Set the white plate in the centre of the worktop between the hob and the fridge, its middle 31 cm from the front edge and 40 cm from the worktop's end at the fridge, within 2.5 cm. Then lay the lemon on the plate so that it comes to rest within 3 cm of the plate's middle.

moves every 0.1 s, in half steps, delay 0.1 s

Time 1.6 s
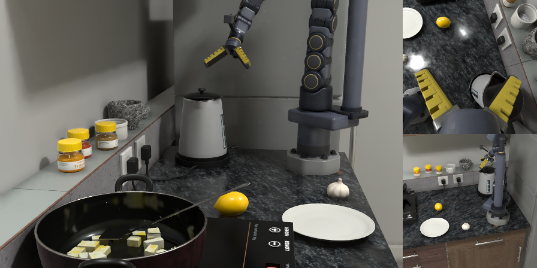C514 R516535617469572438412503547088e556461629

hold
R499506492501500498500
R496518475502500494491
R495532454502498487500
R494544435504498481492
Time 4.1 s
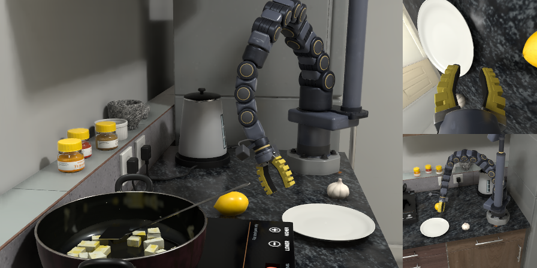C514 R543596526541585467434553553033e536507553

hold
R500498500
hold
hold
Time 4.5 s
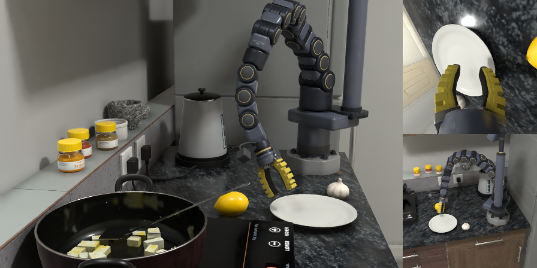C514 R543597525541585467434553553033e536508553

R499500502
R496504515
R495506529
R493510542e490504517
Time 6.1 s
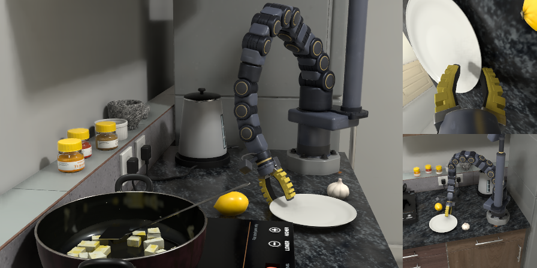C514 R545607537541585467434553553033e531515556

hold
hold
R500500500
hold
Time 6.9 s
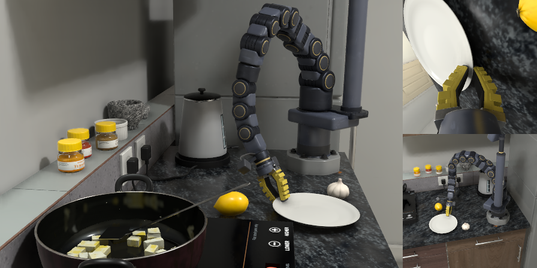C514 R544607539542584467434554553001e530516557

R469498544502492501500
R462498554502492501500
R456500562500490503500
R452500564500490503500
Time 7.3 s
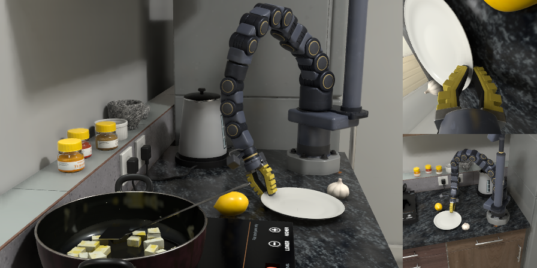C514 R537606549544585470431553549001e523515564

R452500564502490501500
R450500563500488500500
R450500563499488502500
R450500563500490503500
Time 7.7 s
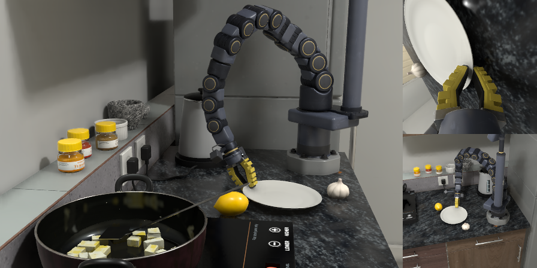C514 R526606563547584473427554542001e514516574

R449500561500490503500
R448500559500490503500
R449500557502490501500
R453500552500492503500
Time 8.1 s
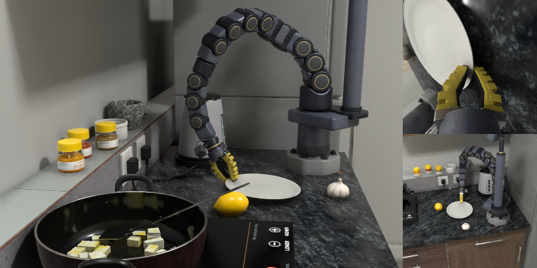C514 R515606577548584477424554537001e506517586

R461500545499494502500
R470500533500494500500
R479500522
R489500512500498503500
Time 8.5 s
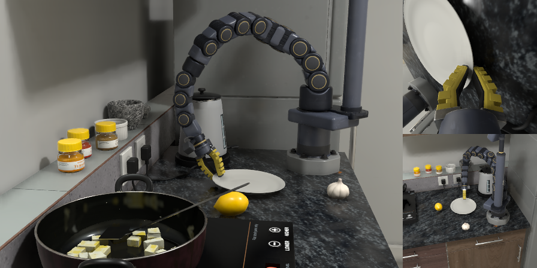C514 R508606585550584480422554533001e501518596

hold
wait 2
R500500500
hold
R501502506
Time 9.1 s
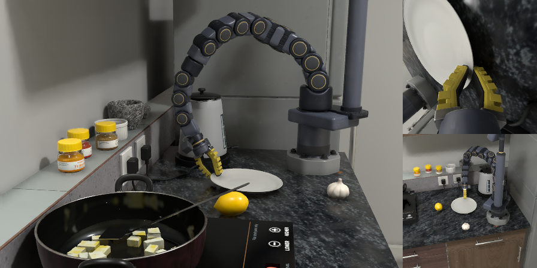C514 R507606586549585480422553532001e500518597

R499502512
R499500514
R499500512
hold
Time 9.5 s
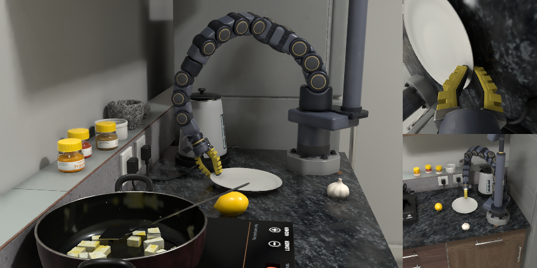C514 R506606589549585480422553532001e500518599

hold
hold
R500500500500500500520
hold
hold
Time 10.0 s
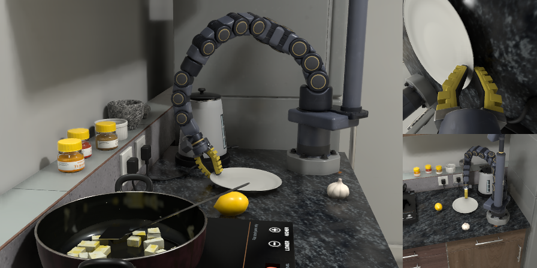C514 R506606589549585480422553533015e499518599

hold
R497496500
R492492504
R485480506
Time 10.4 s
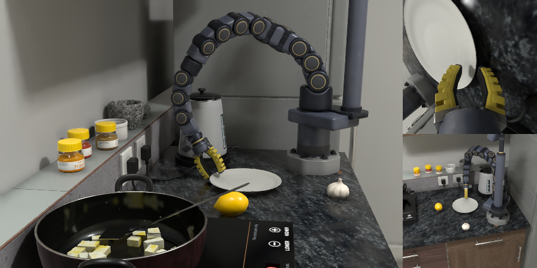C514 R506606589549585480422553532028e499518599

R479464504500502503500
R486450489504508508506
R501444468508518513500e548440453
R517448445510530520508
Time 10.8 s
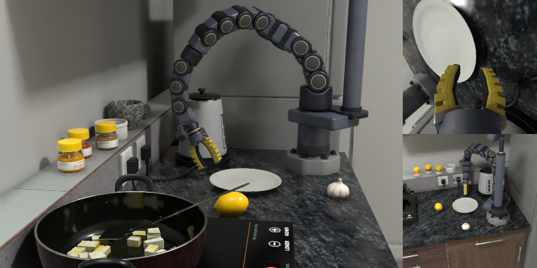C514 R503597588544587480421549537035e501511599

R530460427514540528500
R540470415514546531507
R541478413511548531500
R542484411507548533506
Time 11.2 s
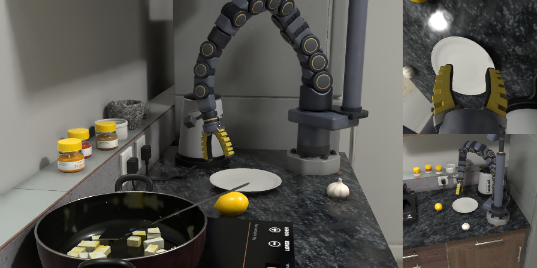C514 R509589572518596479429528565052e519498582

R542490411505548534500
R537494418503544530506e571484449
R532500434500536523500e561496453
R524502448499530522500e575508444
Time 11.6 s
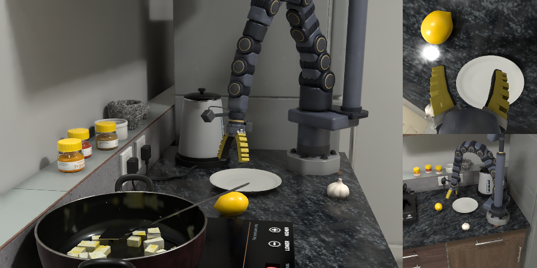C514 R517587553488597480451511586066e537492568

R520502450499528522503e599522432
R521504433495536526500
R522510421490542530500
R517512430490536527500
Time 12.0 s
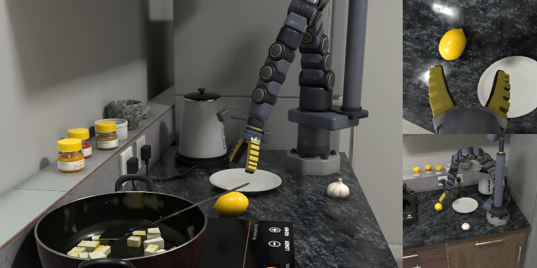C514 R522588540466592483472507596070e557496554

R511510448492526521500
R508506473494514511500
R502502491
hold
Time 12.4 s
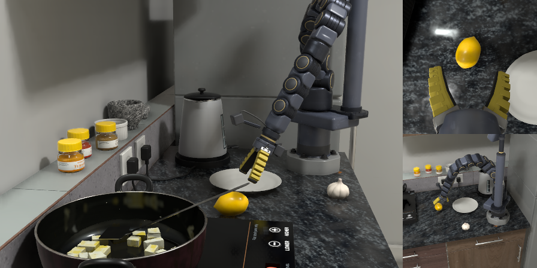C514 R525590531452587485487510599070e572504546

hold
R492514497500500500500
R483530492500502500497
R471548488499504502500
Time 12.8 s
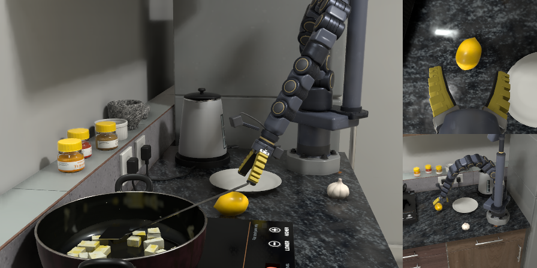C514 R523592530452587485487510599070e572505546

R467560487500504503500
R468560489502504501500
R470554490500504500500
R476536495
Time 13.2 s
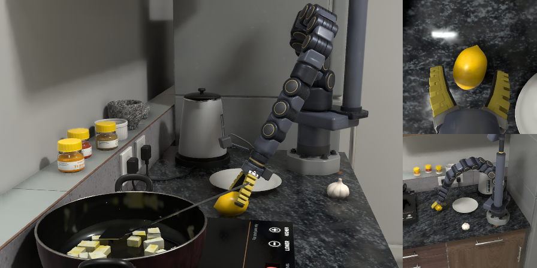C514 R517605528451586487490509599069e565517543

R487524498
hold
R497502498
R498498499
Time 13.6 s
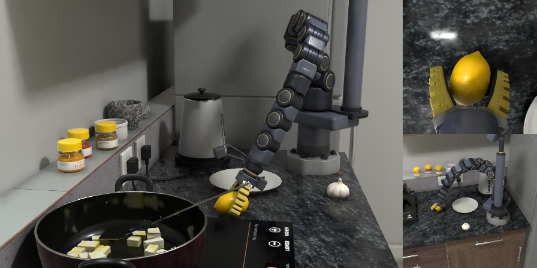C514 R515609527451586487491509599069e560522543

R500500500500500500476
hold
hold
hold
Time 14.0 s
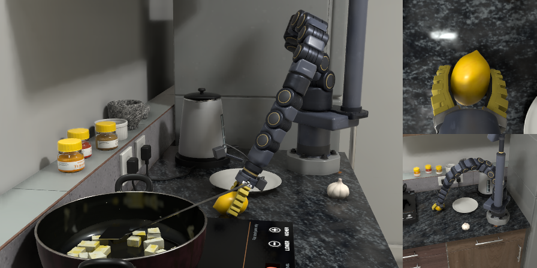C514 R515610527451586487491509599052e560522543

hold
hold
R501486506500504500500
R505470514500508500500
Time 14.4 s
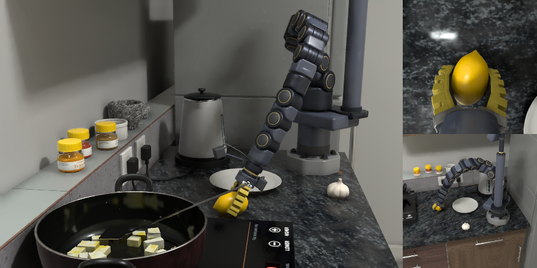C514 R515609527451586487491509599048e560522543

R510458527500516500490
R513452542501526498500
R516452555500534500500
R518462569500540500500
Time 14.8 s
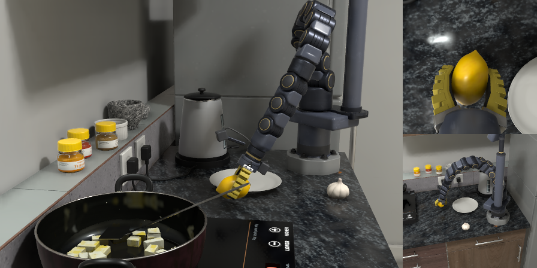C514 R516599534450586494506510599048e563514543

R521474578501544498500
R522484584501546498500
R523498585500546500500
R520508586502546501500
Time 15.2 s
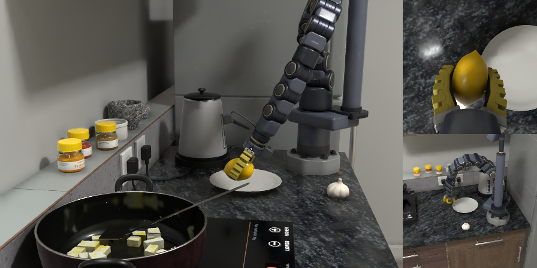C514 R520594551451587510538510592047e566506546

R520518583503546500500
R520526580501544498500
R516532572500540500500
R514534561500534500500
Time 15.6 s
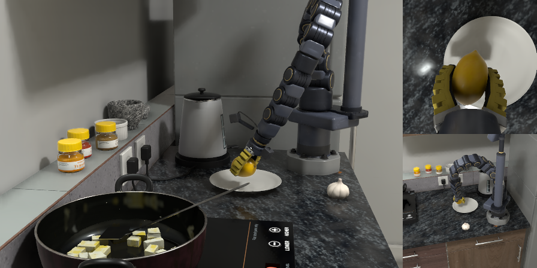C514 R525599569457586527566510574047e566510548

R512532544500526500500
R507524528500516500500
R504514515500508500504
hold
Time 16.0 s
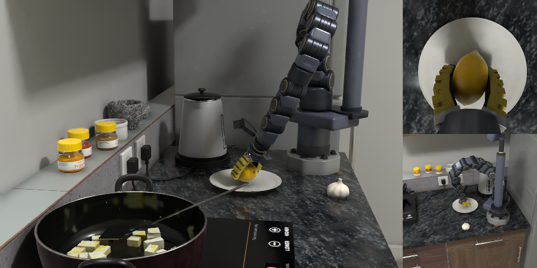C514 R527605578463586534578510562047e564518547

hold
hold
hold
hold
R500502500
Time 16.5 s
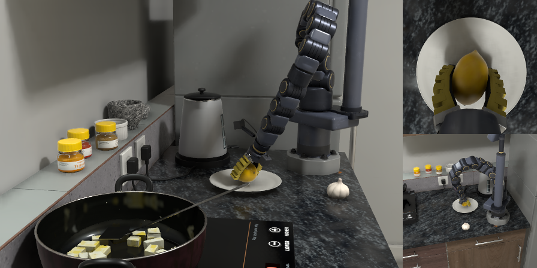C514 R527606578463586534578510562047e564518547

R500506500
R499508502
R500510500
R500510500
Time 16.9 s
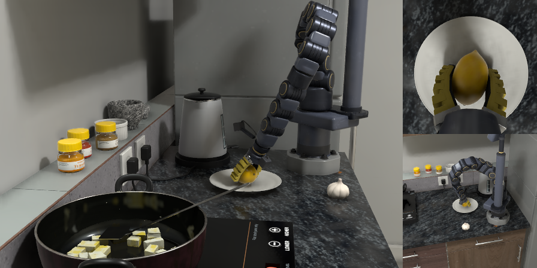C514 R527607578463586534578510562048e563520547

R498510499
R500500500
hold
R500498500
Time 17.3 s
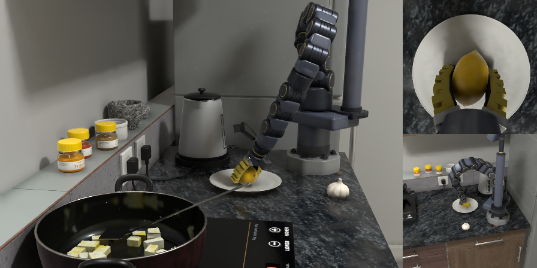C514 R527608578463587534578510562047e564521547

hold
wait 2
R500500500500500500520
hold
hold
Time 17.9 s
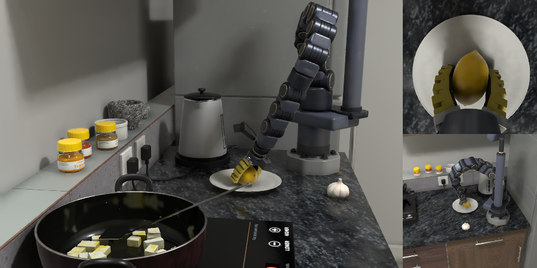C514 R527608578463587534578510562059e564521547

hold
R500498500
R501488498
R502476497
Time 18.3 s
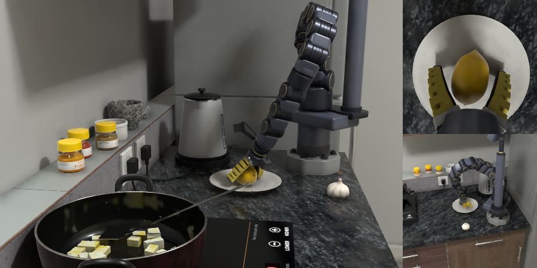C514 R527608578463587534578510562072e564520547

R506460495
R510448493500500500511
R516438489
R517434488501500498509
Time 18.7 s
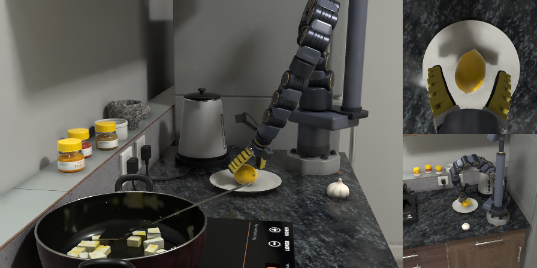C514 R528599577462586533578510562078e565511549

R514446488
R510462490
R506480495
hold
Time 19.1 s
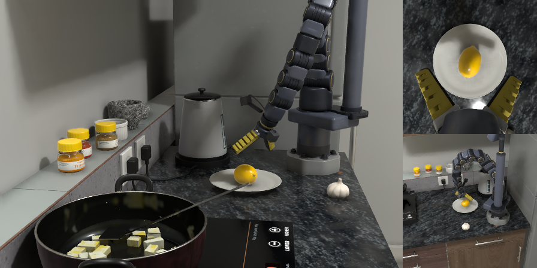C514 R531587574463586534578510562088e566498553

hold
hold
hold
hold
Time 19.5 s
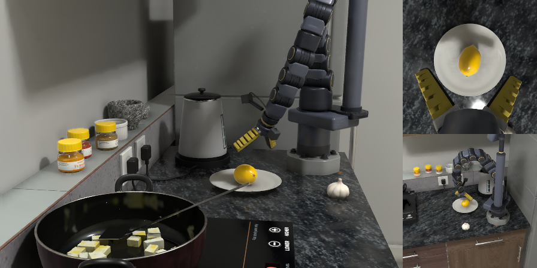C514 R531586574463586534578510562088e567497553

hold
hold
hold
hold
